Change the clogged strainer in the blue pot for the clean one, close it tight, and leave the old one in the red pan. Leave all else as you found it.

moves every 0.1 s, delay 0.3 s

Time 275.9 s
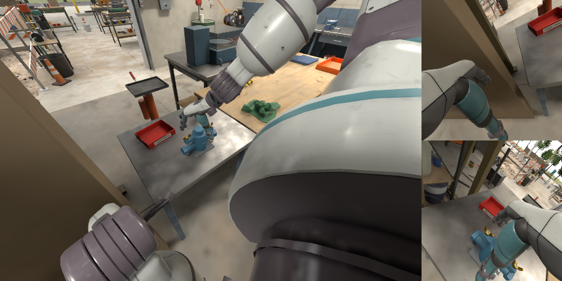C546 R481612374500600499412501547119t521486652i530630654m506630655e580472357 L441617280500600500588500453119t521513652i530370654m506370654e500654211 E438545

hold
B499499500
B498497500
B496493500
B493489500
B490485500
B488482500
B486479499
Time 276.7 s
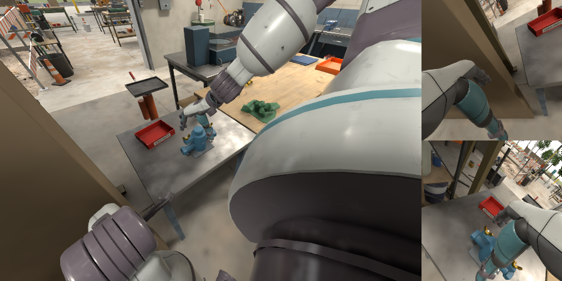C546 R481612374500600499412501547119t521486652i530630654m506630655e582472357 L441617280500600501588500453119t521513652i530370654m506370654e501654212 E438545

B485476499
B483473499
B481470500
B479468500
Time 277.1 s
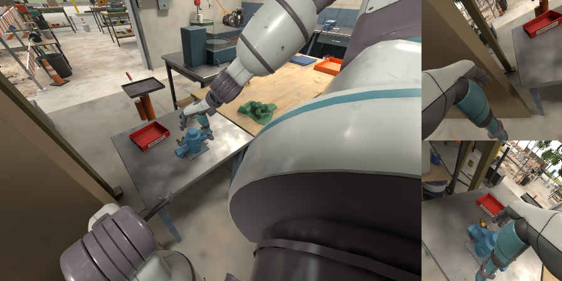C546 R481612374500600499412501547119t521486652i530630654m506630655e582472358 L441617280500600501588500453119t521513652i530370654m506370654e501654212 E438545

B477466500
B476463499
B475461499
B474460499
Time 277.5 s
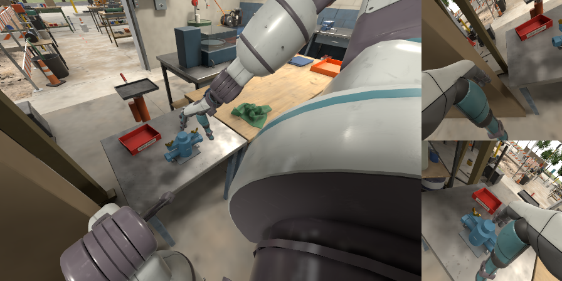C546 R481612374500600499412501547119t521486652i530630654m506630655e583472358 L441617280500600500588500453119t521513652i530370654m506370654e502654212 E438545

B473459500
B473458500
B473458499
B472458499
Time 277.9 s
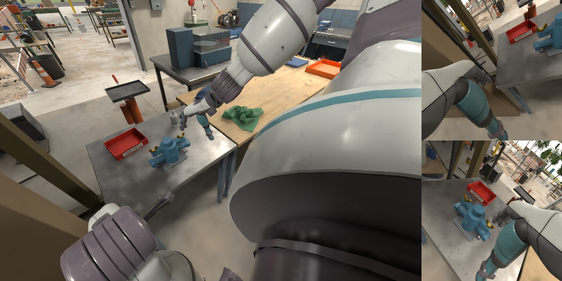C546 R481612374500600499412501547119t521486652i530630654m506630655e583472358 L441617280500600500588500453119t521513652i530370654m506370654e502654212 E438545

B472458499
B473458500
B474459499
B474460499
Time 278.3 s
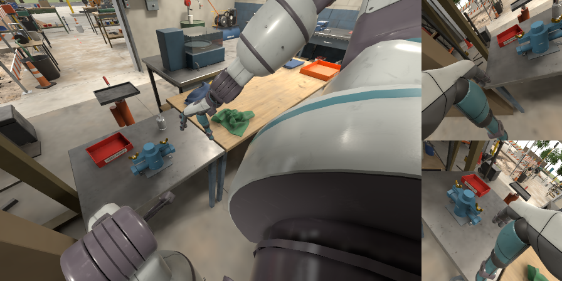C546 R481612374500600499412501547119t521486652i530630654m506630655e583472358 L441617280500600500588500453119t521513652i530370654m506370654e502654212 E438545

B475462499
B476463500
B477465500
B478467500
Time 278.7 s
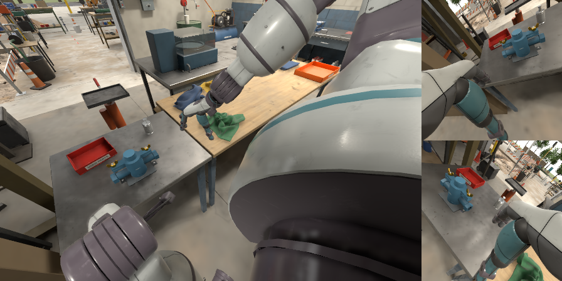C546 R481612374500600499412501547119t521486652i530630654m506630655e583472358 L441617280500600500588500453119t521513652i530370654m506370654e502654212 E438545

B480470499
B482473499
B485476499
B487479500
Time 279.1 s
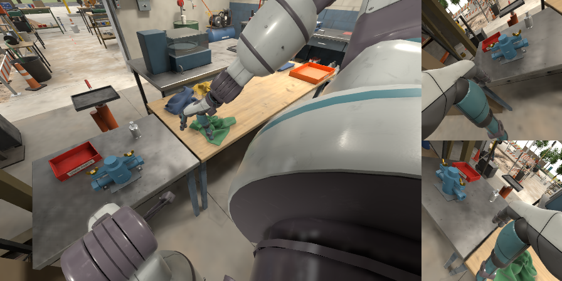C546 R481612374500600499412501547119t521486652i530630654m506630655e582472357 L441617280500600500588500453119t521513652i530370654m506370654e501654212 E438545

B489482500
B490486500
B492489500
B495493500
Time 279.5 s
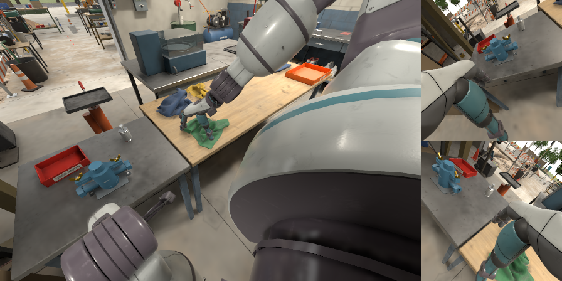C546 R481612374500600499412500547119t521486652i530630654m506630655e581472357 L441617280500600500588500453119t521513652i530370654m506370654e500654211 E438545

B498496500
hold
hold
hold
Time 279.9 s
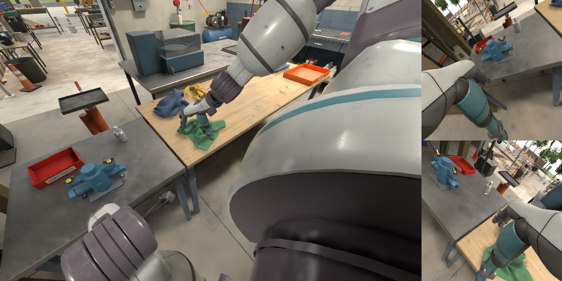C546 R481612374500600499412500547119t521486652i530630654m506630655e580472357 L441617280500600500588501453119t521513652i530370654m506370654e499654211 E438545

hold
hold
hold
hold
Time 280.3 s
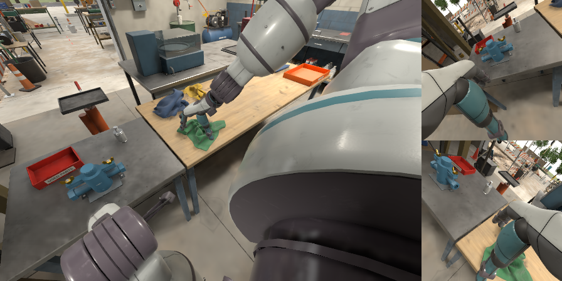C546 R481612374500600499412501547119t521486652i530630654m506630655e581472357 L441617280500600500588500453119t521513652i530370654m506370654e500654211 E438545

hold
E511500
E537500
E572500
E606500
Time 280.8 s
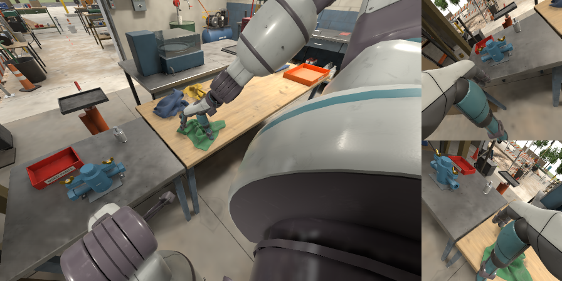C546 R481612374500600499412501547119t521486652i530630654m506630655e581472357 L441617280500600500588500452119t521513652i530370654m506370654e500654211 E438545

E629500
E638500
E629500
E604501
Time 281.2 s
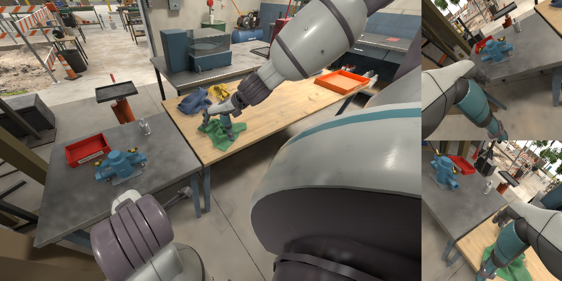C546 R522612373500600499429501570119t521486652i530630654m506630655e612472328 L457617294500600500571500430119t521513652i530370654m506370654e494654211 E454545

E567501
hold
hold
hold
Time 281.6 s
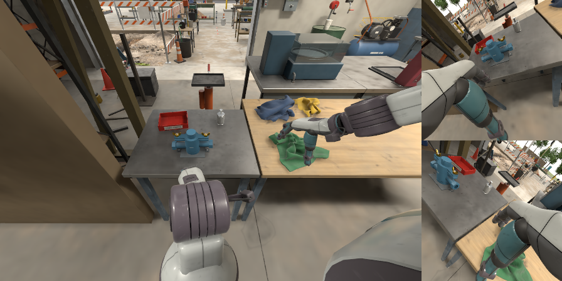C546 R588612342500600499472501596119t521486652i530630654m506630655e645472259 L493617304500600500528500404119t521513652i530370654m506370654e485654214 E483545

hold
hold
hold
hold
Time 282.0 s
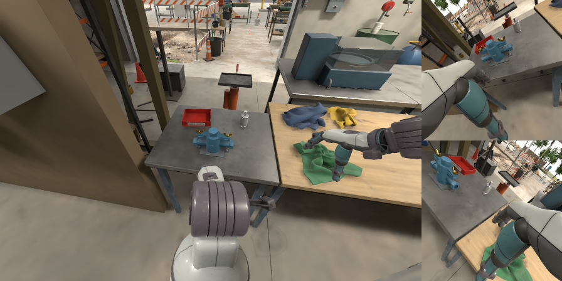C546 R596612334500600499480501598119t521486652i530630654m506630655e647472247 L499617304500600500520500402119t521513652i530370654m506370654e483654215 E488545

Ri499500500m500494500
Ri496500500m500465495
Ri493500499m501435470
Ri493500499m502437449
Rm503462447
Rm502487467
hold
